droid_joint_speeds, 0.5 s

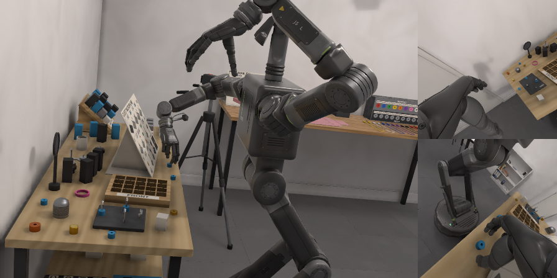R joints 59 78 -86 97 120 -69 -105, 298 -366 40, 0 0 -100, -35 94 0, 55, tips 16 11 125, 24 81 126, 6 82 126, -10 40 66, -22 39 60. L joints 34 120 15 107 122 -90 22, 262 389 551, 0 0 -100, -100 0 0, 96, tips 15 12 123, 21 -106 124, 4 -106 125, -13 -107 122, -28 -104 102. Torso joints 332. Base. Camera 405 1526 690, -13 -95 -27, -99 10 14

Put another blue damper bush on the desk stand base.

[0.04, -0.06, -0.16, -0.08, 0.02, 0.09, -0.08, 0.87, -0.001, 0.031, 0.000, 0.000, -0.037, 0.000, 0.000, -0.038, 0.000, 0.000, 0.000, 0.000, 0.000, 0.000, 0.000, 0.00, 0.00, 0.00, 0.00, 0.00, 0.00, 0.00, 0.00, 0.000, 0.000, 0.000, 0.000, 0.000, 0.000, 0.000, 0.000, 0.000, 0.000, 0.000, 0.000, 0.000, 0.000, 0.000, -0.001, 0.000, 0.000, 0.000]
